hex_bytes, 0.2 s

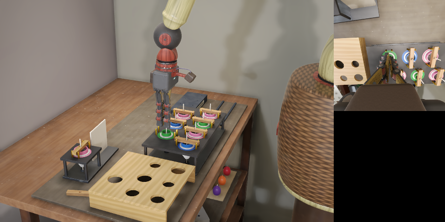R -9 557 1148, -4 100 2, 39 0 92, 1. Base. Camera 687, 0 41 91, 100 0 0

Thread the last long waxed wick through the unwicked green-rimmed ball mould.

8007FF854800800800FFD800800800
